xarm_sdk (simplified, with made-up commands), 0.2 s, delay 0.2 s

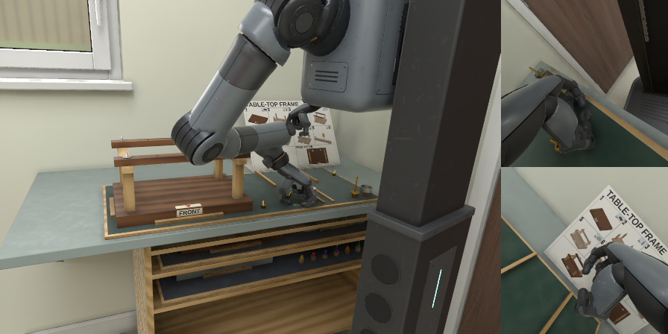R 518 -262 164, 0 -1 -100, 100 -1 0, 13, tips 18 26 108, 26 67 109, 6 44 75, -13 40 66. L 286 -52 9, -1 0 -100, 60 80 0, 13, tips 17 -25 108, 26 -67 109, 6 -44 74, -13 -40 67. Base. Camera -419 670 432, 76 -58 -29, -60 -80 4
right.set_servo_cartesian([518.3, -262.3, 163.6, -179.9, 0.3, 89.5])
right.set_gripper_position(119)
right.move_thumb(17.6, 25.5, 107.6)
right.move_index(25.8, 67.4, 109.2)
right.move_middle(5.6, 43.5, 75.2)
right.move_ring(-13.1, 40.2, 66.4)
left.set_servo_cartesian([285.7, -52.4, 9.2, -179.9, -0.3, 142.9])
left.set_gripper_position(119)
left.move_thumb(16.9, -25.4, 107.7)
left.move_index(25.8, -67.2, 109.1)
left.move_middle(5.6, -43.6, 74.5)
left.move_ring(-13.1, -40.3, 66.5)
base.move(0.0, 0.0, 0.0)

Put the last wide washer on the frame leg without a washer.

right.set_servo_cartesian([518.5, -262.2, 163.5, -179.9, 0.3, 89.5])
right.set_gripper_position(121)
right.move_thumb(17.7, 25.3, 107.4)
right.move_index(26.2, 67.4, 109.2)
right.move_middle(5.6, 43.6, 74.4)
right.move_ring(-13.2, 40.2, 66.5)
left.set_servo_cartesian([285.7, -52.2, 8.6, -179.9, -0.3, 143.0])
left.set_gripper_position(42)
left.move_thumb(16.9, -30.4, 107.7)
left.move_index(24.5, -58.9, 109.1)
left.move_middle(5.6, -43.7, 74.2)
left.move_ring(-13.2, -40.6, 66.5)
